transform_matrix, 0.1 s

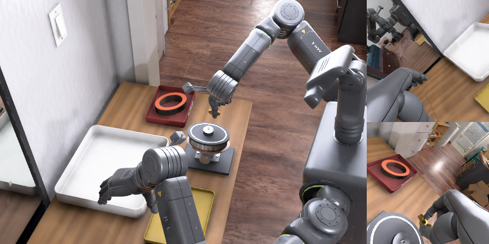R 460 -174 184, 0 0 -100, 36 -93 0, 2, tips 15 34 124, 17 58 126, 6 45 63, -10 43 56, -22 41 51. L 474 335 314, 0 0 -100, -100 0 0, 96, tips 15 12 123, 21 -106 124, 4 -106 125, -13 -107 122, -28 -104 102. Base. Camera 94 845 1153, 31 -66 -68, -91 -42 -1
right matrix: 0.934 0.358 0.004 0.460 0.358 -0.934 -0.003 -0.174 0.002 0.004 -1.000 0.184; gripper: 0.002; thumb: 0.015 0.034 0.124; index: 0.017 0.058 0.126; middle: 0.006 0.045 0.063; ring: -0.010 0.043 0.056; little: -0.022 0.041 0.051
left matrix: 0.000 -1.000 -0.003 0.474 -1.000 0.000 0.000 0.335 0.000 0.003 -1.000 0.314; gripper: 0.096; thumb: 0.015 0.012 0.123; index: 0.021 -0.106 0.124; middle: 0.004 -0.106 0.125; ring: -0.013 -0.107 0.122; little: -0.028 -0.104 0.102
base: 0.000 0.000 0.000

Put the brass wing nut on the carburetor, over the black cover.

right matrix: 0.937 0.350 0.002 0.461 0.350 -0.937 0.002 -0.136 0.003 -0.001 -1.000 0.193; gripper: 0.000; thumb: 0.016 0.048 0.119; index: 0.019 0.042 0.120; little: -0.021 0.040 0.051
